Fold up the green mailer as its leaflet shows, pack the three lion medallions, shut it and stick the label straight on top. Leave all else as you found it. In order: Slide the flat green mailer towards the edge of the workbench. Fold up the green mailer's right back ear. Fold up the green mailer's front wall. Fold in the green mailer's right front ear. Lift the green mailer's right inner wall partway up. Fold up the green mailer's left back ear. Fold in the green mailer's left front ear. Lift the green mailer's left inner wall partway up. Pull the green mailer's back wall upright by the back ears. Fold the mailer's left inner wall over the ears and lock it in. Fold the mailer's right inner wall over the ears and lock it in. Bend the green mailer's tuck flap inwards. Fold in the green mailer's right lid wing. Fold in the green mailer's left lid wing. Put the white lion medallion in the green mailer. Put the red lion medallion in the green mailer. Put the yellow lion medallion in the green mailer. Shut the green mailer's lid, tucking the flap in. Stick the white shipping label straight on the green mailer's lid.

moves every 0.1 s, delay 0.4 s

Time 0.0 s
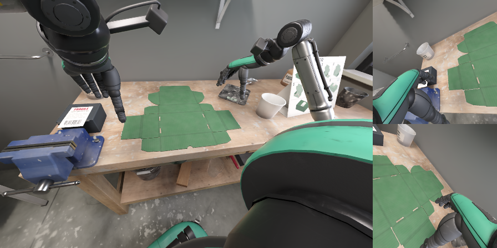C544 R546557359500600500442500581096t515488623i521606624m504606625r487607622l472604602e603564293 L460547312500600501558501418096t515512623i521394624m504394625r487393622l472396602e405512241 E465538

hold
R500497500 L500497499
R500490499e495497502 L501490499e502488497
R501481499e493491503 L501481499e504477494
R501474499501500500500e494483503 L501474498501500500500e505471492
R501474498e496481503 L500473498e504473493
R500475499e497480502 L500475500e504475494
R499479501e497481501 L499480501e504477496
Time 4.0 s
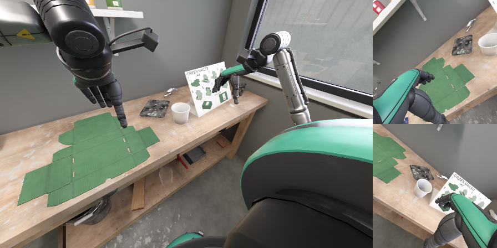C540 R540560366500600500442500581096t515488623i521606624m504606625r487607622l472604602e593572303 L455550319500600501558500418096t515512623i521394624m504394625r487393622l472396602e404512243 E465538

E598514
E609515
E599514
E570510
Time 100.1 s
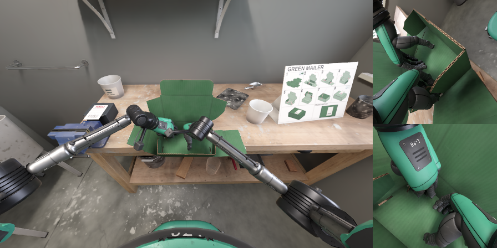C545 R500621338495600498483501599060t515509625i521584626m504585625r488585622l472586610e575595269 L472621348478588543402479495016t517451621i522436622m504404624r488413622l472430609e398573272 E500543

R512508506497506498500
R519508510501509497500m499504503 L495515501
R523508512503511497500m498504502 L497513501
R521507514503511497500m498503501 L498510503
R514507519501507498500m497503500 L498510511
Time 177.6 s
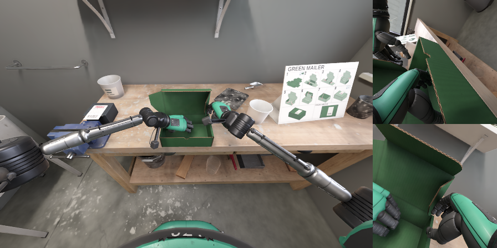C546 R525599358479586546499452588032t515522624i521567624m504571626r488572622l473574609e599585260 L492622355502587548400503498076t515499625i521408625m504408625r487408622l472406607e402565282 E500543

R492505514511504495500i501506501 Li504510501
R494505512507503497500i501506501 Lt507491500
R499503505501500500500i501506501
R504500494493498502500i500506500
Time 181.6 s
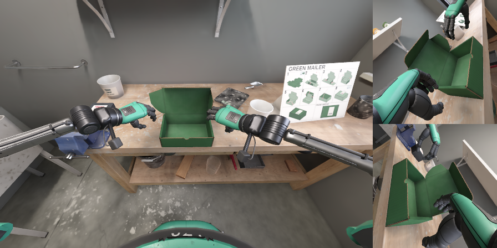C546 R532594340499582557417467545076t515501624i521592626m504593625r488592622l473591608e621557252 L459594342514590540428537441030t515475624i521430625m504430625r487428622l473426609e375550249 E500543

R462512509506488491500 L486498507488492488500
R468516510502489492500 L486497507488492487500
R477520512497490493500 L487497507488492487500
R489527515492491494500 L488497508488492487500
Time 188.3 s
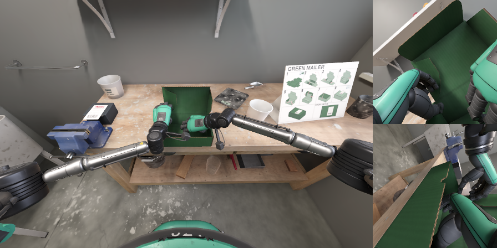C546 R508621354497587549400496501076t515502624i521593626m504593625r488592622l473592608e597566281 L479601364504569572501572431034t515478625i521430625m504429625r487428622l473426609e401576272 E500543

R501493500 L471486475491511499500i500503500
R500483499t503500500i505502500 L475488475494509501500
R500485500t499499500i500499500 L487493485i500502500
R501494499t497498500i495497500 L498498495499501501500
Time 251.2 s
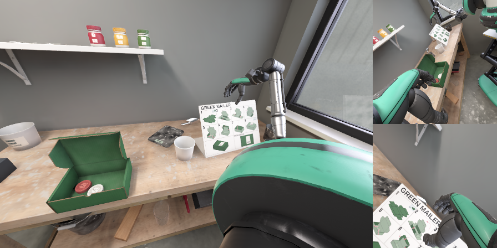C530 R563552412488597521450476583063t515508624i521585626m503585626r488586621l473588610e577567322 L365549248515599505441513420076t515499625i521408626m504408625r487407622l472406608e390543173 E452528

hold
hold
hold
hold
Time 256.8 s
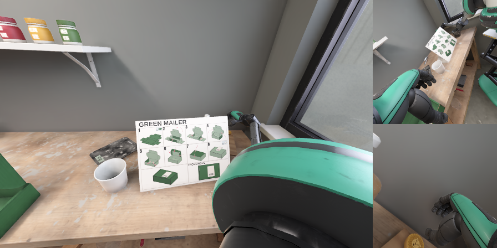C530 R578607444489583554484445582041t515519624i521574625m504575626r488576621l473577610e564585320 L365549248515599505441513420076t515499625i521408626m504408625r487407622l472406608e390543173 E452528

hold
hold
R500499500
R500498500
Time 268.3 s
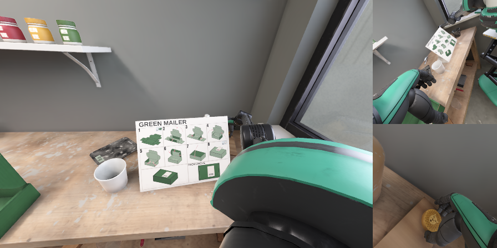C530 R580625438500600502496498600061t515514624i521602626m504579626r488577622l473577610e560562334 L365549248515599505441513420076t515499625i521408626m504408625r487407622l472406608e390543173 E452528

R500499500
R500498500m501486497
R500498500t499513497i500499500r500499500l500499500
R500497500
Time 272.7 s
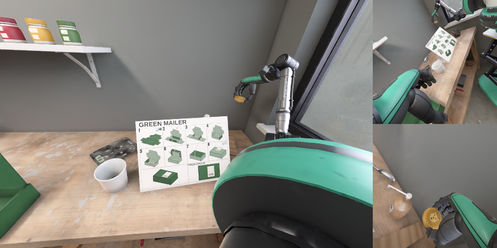C530 R573550407491598516447482583047t514522624i521585628m504582626r488583622l473584610e576565324 L365549248515599505441513420076t515499625i521408626m504408625r487407622l472406608e390544173 E452528

B503515491
B503521487
B505526484
R498498498t501525493i499495500 B506532480
B507537477
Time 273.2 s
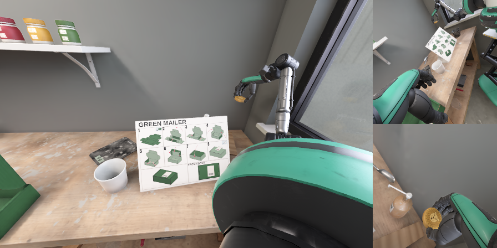C530 R573550407491598515447482583047t514522624i521585628m504582626r488583622l473584610e575564323 L365549248515599505441513420076t515499625i521408626m504408625r487407622l472406608e388543172 E452528

B508542474
B510547471
B511551468
B512555465
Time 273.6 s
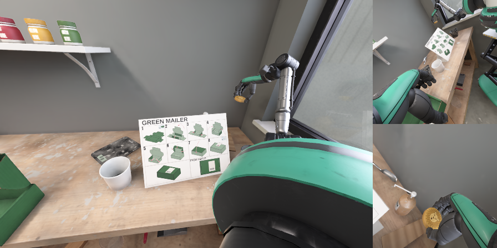C530 R573550407491598515447482583047t515522624i521585628m504582626r488583622l473584610e575564323 L365549248515599505441513420076t515499625i521408626m504408625r487407622l472406608e387543173 E452528

B513558463
B513561461
B513564460
B514566459
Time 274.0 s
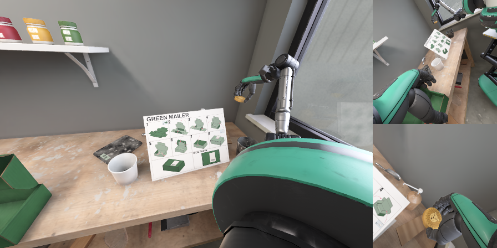C530 R573550408491598515447482583047t515522624i521585628m504582626r488583622l473584610e576564324 L365549248515599505441513420076t515499625i521408626m504408625r487407622l472406608e389543173 E452528

B515568458
B515569457
Rm501479494 B515569456
B515569456
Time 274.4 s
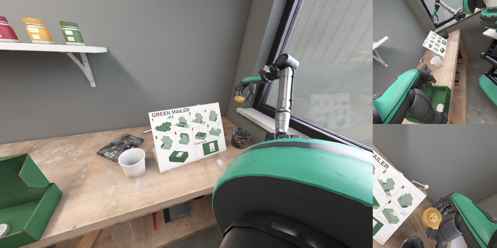C530 R573550408491598515447482583047t515522624i521585628m504582626r488583622l473584610e576564324 L365549248515599505441513420076t515499625i521408626m504408625r487407622l472406608e390543173 E452528

B515569457
B515568458
B515566459
B514564460
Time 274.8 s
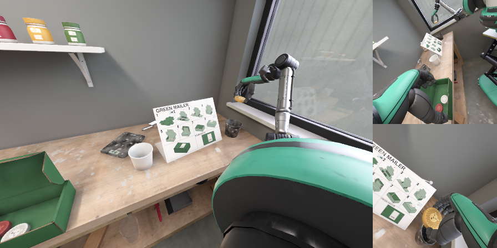C530 R573550408491598516447482583047t515522624i521585628m504582626r488583622l473584610e576564325 L365549248515599505441513420076t515499625i521408626m504408625r487407622l472406608e390544173 E452528

B513561461
B512558463
B511555466
B510551469
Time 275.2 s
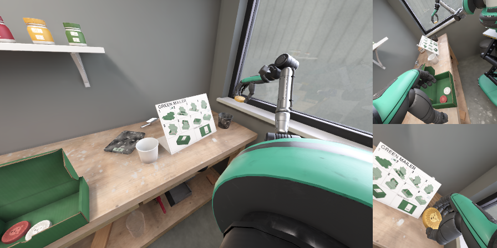C530 R573550408491598516447482583047t515522624i520585628m504582626r488583622l473584610e576564325 L365549248515599505441513420076t515499625i521408626m504408625r487407622l472406608e390544173 E452528

B510547471
B509542473
B507537477
B506531480
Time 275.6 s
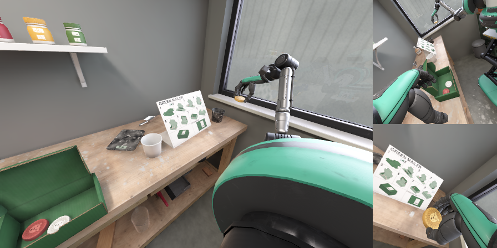C530 R573550408491598516447482583047t515522624i520585628m504582626r488583622l473584610e576564325 L365549248515599505441513420076t515499625i521408626m504408625r487407622l472406608e390544173 E452528

B505526484
B504520487
B503515491
B502509495
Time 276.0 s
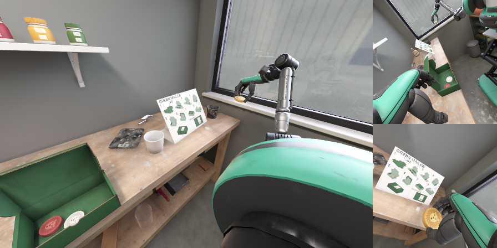C530 R573549408491598516447482583047t515522624i520585628m504582626r488583622l473584610e577564325 L365549248515599505441513420076t515499625i521408626m504408625r487407622l472406608e391544173 E452528

hold
hold
hold
hold
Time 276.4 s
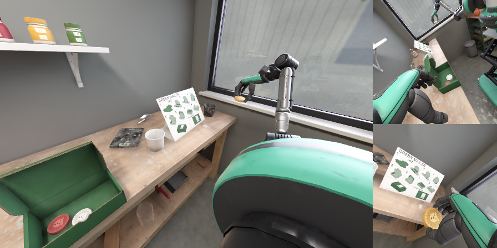C530 R573549408491598516447482583047t515522624i520585628m504582626r488583622l473584610e577564325 L365549248515599505441513420076t515499625i521408626m504408625r487407622l472406608e390544173 E452528

hold
hold
hold
hold
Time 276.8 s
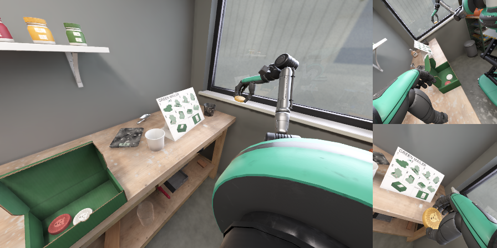C530 R573550408491598515447482583047t515522624i520585628m504582626r488583622l473584610e576564324 L365549248515599505441513420076t515499625i521408626m504408625r487407622l472406608e390543173 E452528

hold
E504501
E522507
E553516
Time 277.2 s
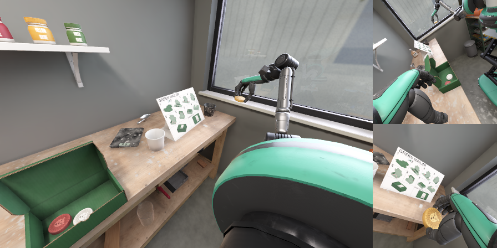C530 R573550408491598516447482583047t515522624i520585628m504582626r488583622l473584610e577564325 L365549248515599505441513420076t515499625i521408626m504408625r487407622l472406608e390544173 E452528

E587526
E615534
E630538
E630538
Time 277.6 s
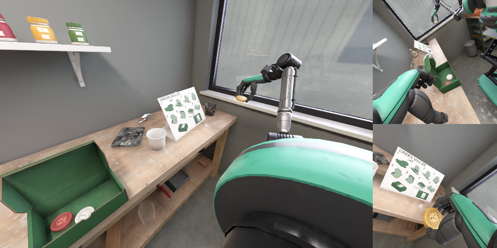C531 R577550406492598516449482584047t515522624i520585628m504582626r488583622l473584610e579564323 L366549251515599505439513422076t515499625i521408626m504408625r487407622l472406608e388543176 E454528

E615533
E586525
hold
hold
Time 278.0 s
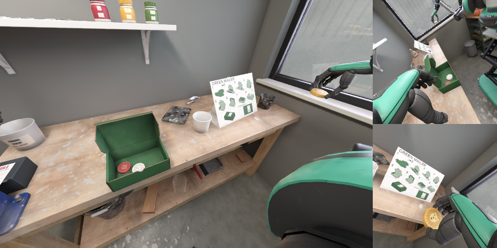C539 R645546357499598518490482598047t515522624i520585628m504582626r488583622l473584610e612561281 L388546305516599498412513454076t515499625i521408626m504408625r487407622l472406608e377540228 E478536

hold
hold
hold
hold
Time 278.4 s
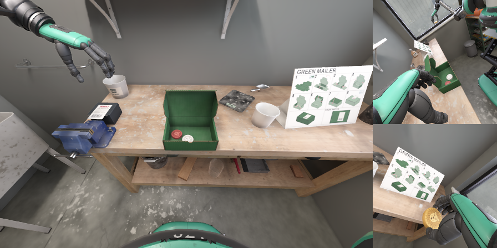C545 R685544291506598517528482594047t515522624i520585628m504582626r488583622l473584610e624558234 L428543343514599492401513492076t515499625i521408626m504408625r487407622l472406608e387537276 E501542

hold
R480506508499496500500
R460513516498493500500
R452517520497491500500
R452516520498491500500e489523497
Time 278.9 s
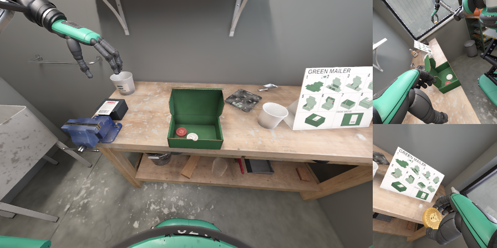C546 R687543283507598517533482593047t515522624i520585628m504582626r488583622l473584610e624558229 L433543347514599491401513497076t515499625i521408626m504408625r487407622l472406608e390537281 E504543

R453515519498491501500e492516486
R453515519497491501500e494512484
R453516519497491501500e493513492
R452517519498490501500e492514496
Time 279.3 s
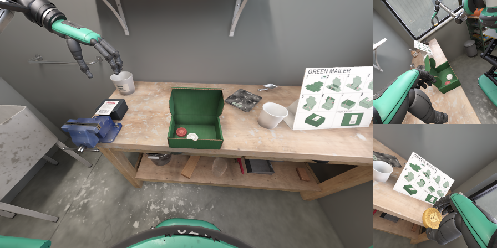C546 R671549290506599514523485596047t515522624i520585628m504582626r488583622l473584610e620567230 L433543347513599491401513497076t515499625i521408626m504408625r487407622l472406608e390537281 E504543

R452516520498490501500e494508491
R452516520498491501500e496505491
R452516519498491501500
R453517519498491501500
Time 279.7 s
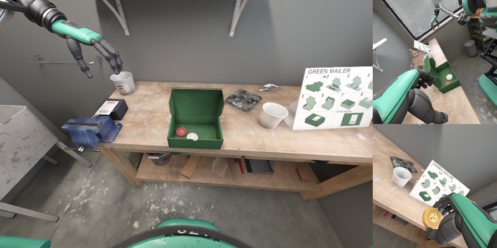C546 R651556298504599511510489599047t515522624i520585628m504582626r488583622l473584610e617573226 L433543347513599492401513497076t515499625i521408626m504408625r487407622l472406608e390537282 E504543

R453515520498491501500
R452516520498491501500
R453516520498491501500
R453516520498491500500
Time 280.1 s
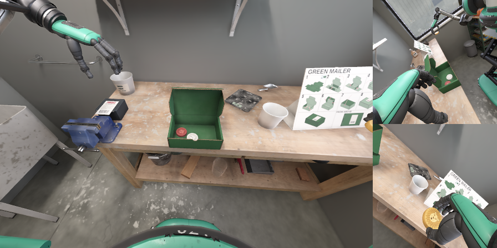C546 R630563306503600508496493600047t515522624i520585628m504582626r488583622l473584610e615576223 L433543347513599491401513497076t515499625i521408626m504408625r487407622l472406608e390537282 E504543

R453515520498491500500
R453516519498491501500
R452517517498492501500
R452518514499494500500
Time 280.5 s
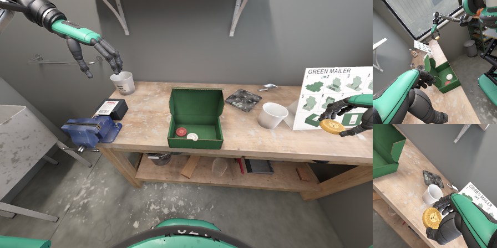C546 R609571314501600504483496598047t515522624i520585628m504582626r488583622l473584610e614578225 L433543347513599491401513497076t515499625i521408626m504408625r487407622l472406608e390537281 E504543

R452519509500496500500
R451521506501497501500
R451522505501497501500
R452521505501497501500
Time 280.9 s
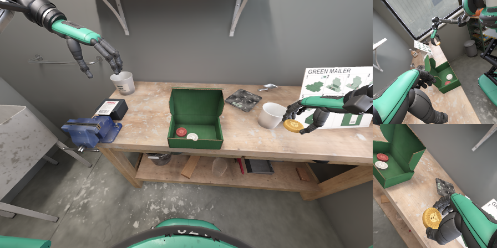C546 R589578322501600500471500596047t515522624i520585628m504582626r488583622l473584610e615576230 L433543347513599492401513497076t515499625i521408626m504408625r487407622l472406608e390537281 E504543

R451520504
R450518504500499500500
R449512504500500500500
R448508505501501501500e471518527
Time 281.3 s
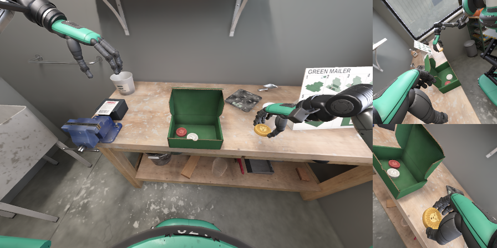C546 R567588324501600500466500594047t515522624i520585628m504582626r488583622l473584610e613578236 L433543347513599492401513497076t515499625i521408626m504408625r487407622l472406608e390537282 E504543

R447505506502503501500
R448503508503505500500
R453502514504505500500
R461503521505505500500
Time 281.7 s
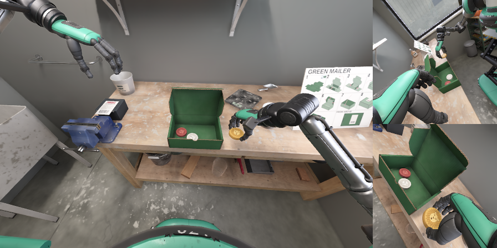C546 R546594326501600501465500594047t515522624i520585628m504582626r488583622l473584610e605584245 L433543347513599491401513497076t515499625i521408626m504408625r487407622l472406608e390537281 E504543

R477504532505504501500
R491505540506503501500
R499504528
hold
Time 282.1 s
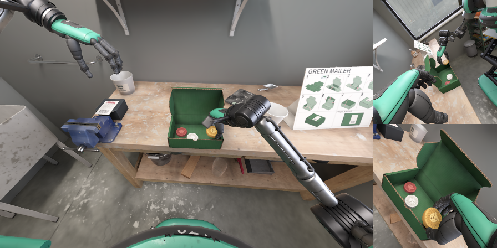C546 R524596331501600505472495596047t515522624i520585628m504582626r488583622l473584610e590590257 L433543347513599492401513497076t515499625i521408626m504408625r487407622l472406608e390537281 E504543

hold
hold
R501500500
Rt500525493i499495500m502479493
